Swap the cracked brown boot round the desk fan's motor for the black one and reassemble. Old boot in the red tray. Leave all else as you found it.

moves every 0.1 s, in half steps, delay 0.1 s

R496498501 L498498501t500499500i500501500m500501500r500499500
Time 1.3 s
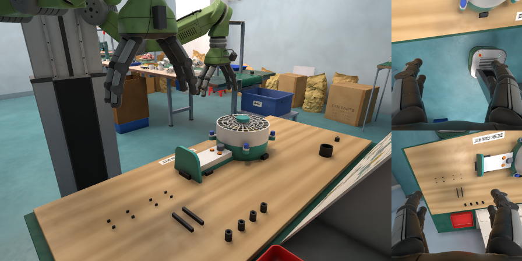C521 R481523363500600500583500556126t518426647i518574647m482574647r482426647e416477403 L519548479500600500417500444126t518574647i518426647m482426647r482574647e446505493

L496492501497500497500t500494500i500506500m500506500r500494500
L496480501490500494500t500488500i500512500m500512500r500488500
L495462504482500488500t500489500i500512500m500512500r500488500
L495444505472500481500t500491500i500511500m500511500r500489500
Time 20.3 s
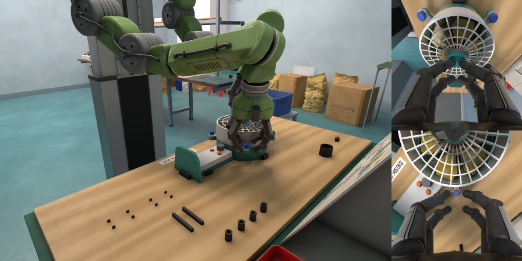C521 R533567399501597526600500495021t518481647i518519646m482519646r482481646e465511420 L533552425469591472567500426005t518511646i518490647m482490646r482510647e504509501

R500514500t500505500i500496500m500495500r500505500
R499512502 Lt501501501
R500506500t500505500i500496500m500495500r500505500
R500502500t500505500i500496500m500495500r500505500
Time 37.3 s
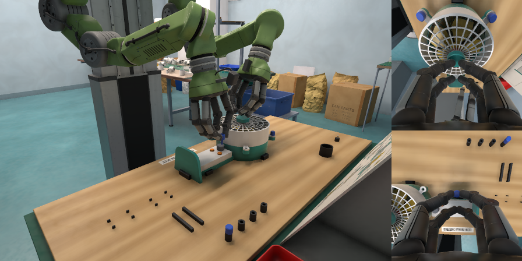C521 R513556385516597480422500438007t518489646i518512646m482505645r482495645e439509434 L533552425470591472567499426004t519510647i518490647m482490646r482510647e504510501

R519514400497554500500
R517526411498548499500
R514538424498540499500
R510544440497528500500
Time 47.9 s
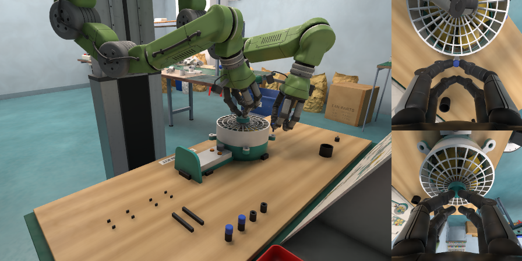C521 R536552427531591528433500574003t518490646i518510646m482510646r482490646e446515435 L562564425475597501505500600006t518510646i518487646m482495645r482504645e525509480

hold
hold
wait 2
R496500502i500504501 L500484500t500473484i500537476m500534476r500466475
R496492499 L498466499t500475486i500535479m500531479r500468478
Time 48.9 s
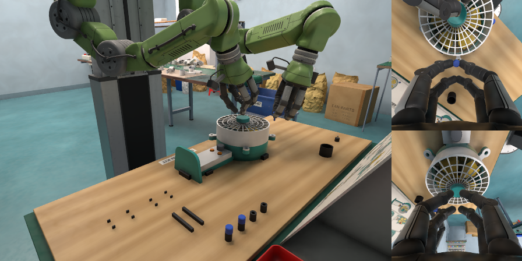C521 R530547421531591528433500574007t518489647i518512647m482510646r482490647e444514434 L560553421475597506526500597007t518510646i518487646m482495645r482505645e526500476

R422500413497500503500 L466492441500582500500m500526484r500474483
R418502409497500503500t500501500i500499500 L462498440500588500500m500525484
R418504409496500505500 L460502443500590500500i500528485r500474484e484462443
R416504410498500506500 L460500446498590499500m500525485
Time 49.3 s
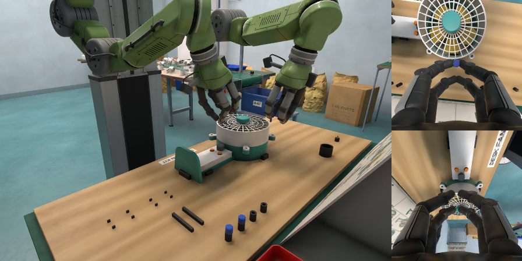C521 R513548401530592526433500574004t518490647i518510647m482510646r482490647e437512432 L553552408484596521580500560007t518510646i518487646m482495645r482505645e524491462

R416502410496500505500 L457500449497590500500t500480490r500475484
R418504412496500505500 L456504453497590500500
R422502413496500505500 L456500453498592499500
R428502418496500505500 L456500456498590499500
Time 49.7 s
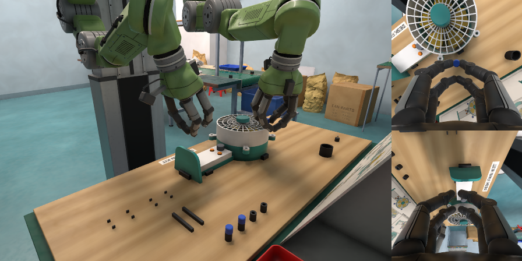C521 R495548381528593525433500575004t518490647i518510647m482510646r482490647e435508427 L544553397501596526600501495007t518510646i518488646m482495645r482505645e517487453

R445502438496500505500 L456500459497590500500
R464500463 L458502463497590500500
R482500484 L460502467497590500500
L463502470497592500500
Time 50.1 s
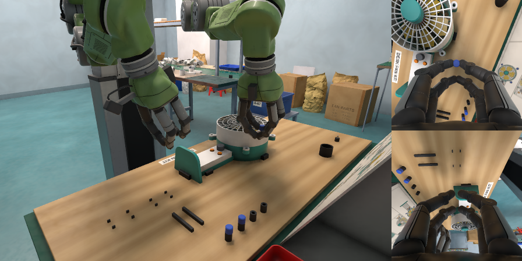C521 R486549371526594524433500575004t518490647i518510647m482510646r482490647e434506423 L535553387517597519573500432007t518510646i518488646m482495645r482505645e509486452

R500498503 L466502472498592499500
L468500472498590499500
L471502472499590502500
L471502472499592502500
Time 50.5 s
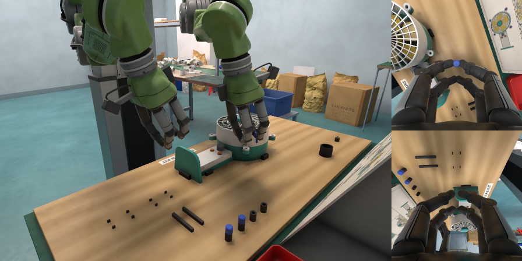C521 R486549371526594523433500575004t518490647i518510647m482510646r482490647e434506423 L528554380525597503512500401007t518510646i518488646m482495645r482505645e504488455

L476502473500590500500
L478502473498590499500
L483504471497590500500
L488510468499588502500
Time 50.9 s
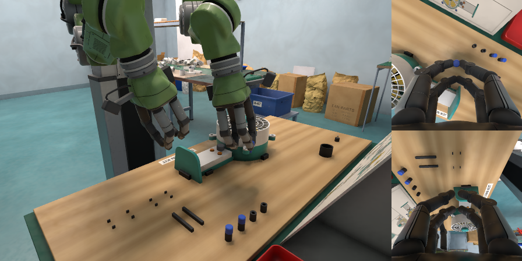C521 R486549371526594523433500575004t518490647i518510647m482510646r482490647e434506423 L523555373521597486445500416007t518510646i518488646m482495645r482505645e502490458

L498524466499584502500e514514491
Re503504497 L506542463499578502500e519518482
L512552462499568502500
L515550462497558500500
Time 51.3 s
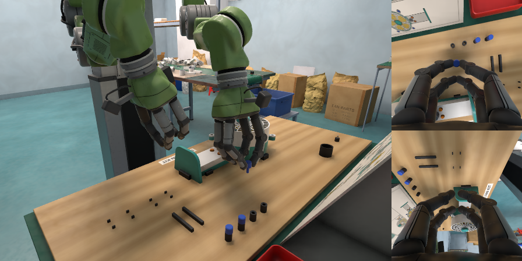C521 R487549371526594523433500575004t518490647i518510647m482510646r482490647e435506423 L523563364510597477408500461007t518510646i518488646m482495645r482505645e506492454

L512540474497542500500
L509526487499526502500
L505514494499514502500
L504506498497508500500
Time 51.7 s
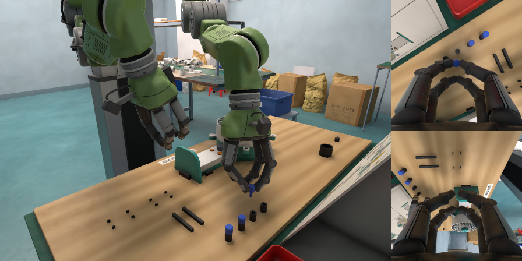C521 R487549371526594523433500575004t518490647i518510647m482510646r482490647e434506423 L525570359504597475401500484007t518510646i518488646m482495645r482505645e509491448

L503504500
L502502501500502500500
L502500501500502500500
hold
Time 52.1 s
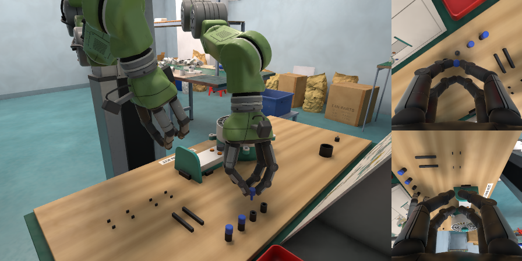C521 R486549371526594523433500575004t518490647i518510647m482510646r482490647e434506423 L526571358503597475401500487007t518510646i518488646m482495645r482505645e509491448

hold
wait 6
L502498504i499527485m500524485
hold
R502498504
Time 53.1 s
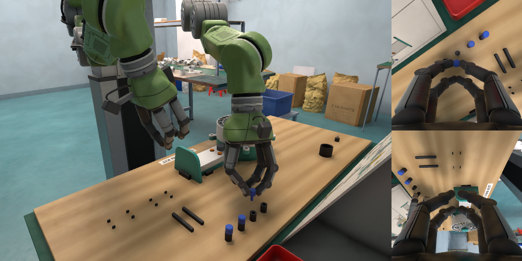C521 R486549371526594523433500575004t518490647i518510647m482510646r482490647e434506423 L526571358503597475401500486007t518510646i518488646m482495645r482505645e509491448

L500498503500502500500
hold
hold
hold
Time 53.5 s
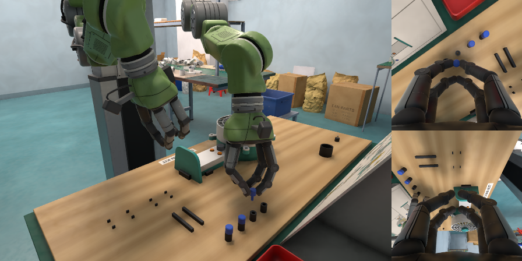C521 R487549371526594523433500575004t518490647i518510647m482510646r482490647e435506423 L526571358503597475401500487007t518510646i518488646m482495645r482505645e509491448

hold
Li499527485
Li499527485
Li499527485
L500500497i499527485
L499502492i499527485
Re501498498 L500504484i499527485e502500480
L499508483i499527485
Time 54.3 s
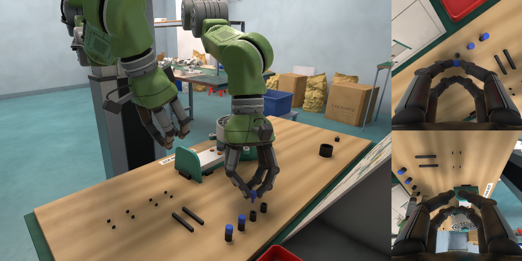C521 R487549371526594523433500575004t518490647i518510647m482510646r482490647e434506423 L526572356503597475401500487007t518510646i518488646m482495645r482505645e510491445

L499508486i499527485
L500508494i499527485
L499514502i499527485
R499498504 L500514503t500483492i499522489m500520489r500479488
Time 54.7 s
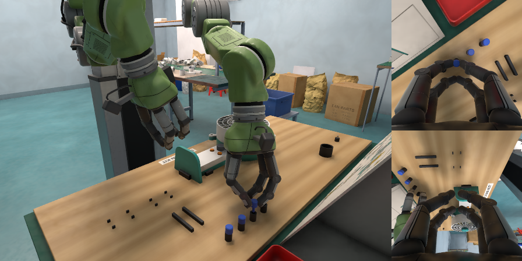C521 R487549371526594523433500575004t518490647i518510647m482510646r482490647e434506423 L526575354503597475401500487007t518510646i518488646m482495645r482505645e510490442

L500510503t500493497i500509496m500508496r500492496
L500506503t500501500i500499500m500499500r500501500
L500502503t500501500r500501500
Lt500502500i500499500m500499500r500501500
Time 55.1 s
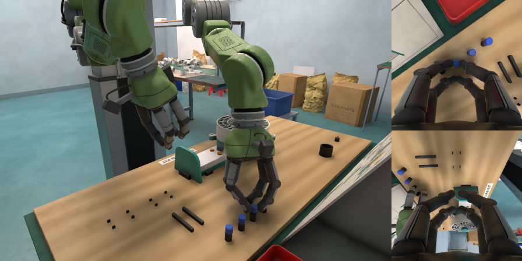C521 R487549371526594523433500575004t518490647i518510647m482510646r482490647e434506423 L526577353503597475401500487011t518512647i518485646m482493646r482507646e510490441

Lt500502500i500499500m500498500r500502500
Lt500505500i500496500m500494500r500506500
Lt500506500i500493500m500490500r500510500
Li500495500m500491501r500509501
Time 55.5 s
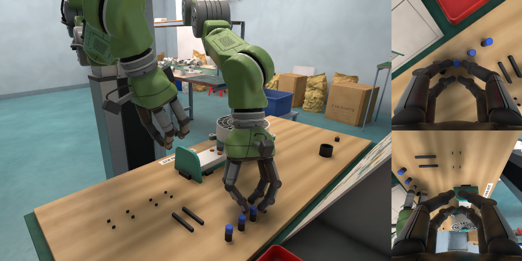C521 R487549371526594523433500575004t518490647i518510647m482510646r482490647e434506423 L526577353503597475401500487021t518518647i518481646m482486646r482514646e510490441

Li500499500r500507501
Lm500497501
hold
L499488504
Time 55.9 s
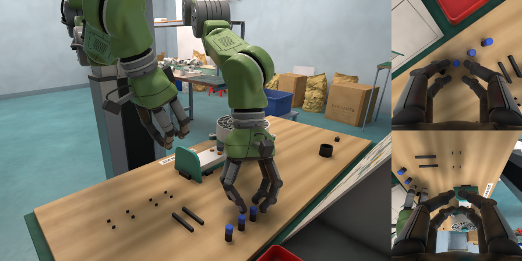C521 R487549371526594523433500575004t518490647i518510647m482510646r482490647e434506423 L526577353503597475401500487023t518519647i518481646m482482647r482518647e510490441

L500478506m500499500
L501462517e496522529
L502448534e496534547
R502498507 L505440558500498500500
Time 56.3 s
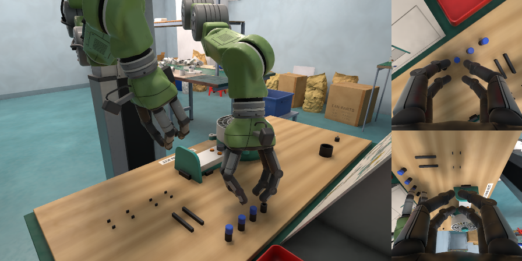C521 R487549371526594523433500575004t518490647i518510647m482510646r482490647e434505423 L526569357503597475401500487023t518519647i518481646m482481647r482519647e509495448

R506498511 L508434579
R520498528 L507436594
R538496547 L511436600
R555496567501498498500 L511448606503498500500
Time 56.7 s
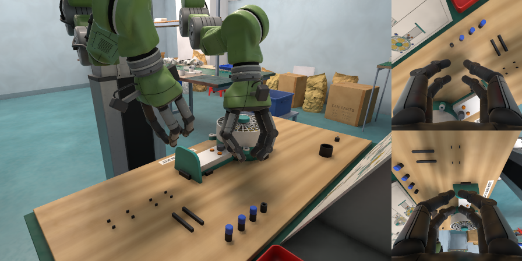C521 R491549376526594523433500575004t518490647i518510647m482510646r482490647e435507426 L528555376504596473401500486023t518519647i518481646m482481647r482519647e507500467

R569496582503498497500 L510460607
R577496589503500497500 L510478613503498500500
R577496589504500495500 L510492616
R575494590 L510498618502498501500
